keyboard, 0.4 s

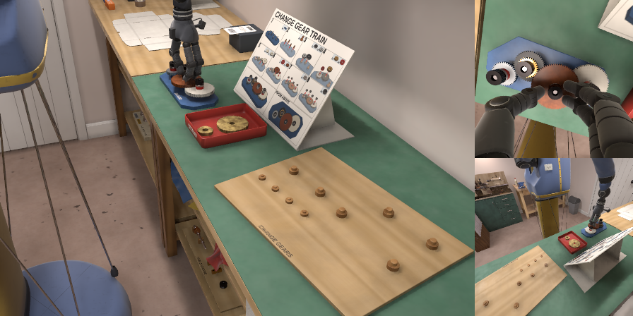R -166 633 1508, -1 100 0, 63 1 -77, 33, tips 0 -28 177, 15 27 178, -15 27 178. Base. Camera 1571, 0 54 84, 100 -1 0

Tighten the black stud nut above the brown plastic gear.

> x20 thumb 0 12 0 index 0 -12 0 middle 0 -12 0
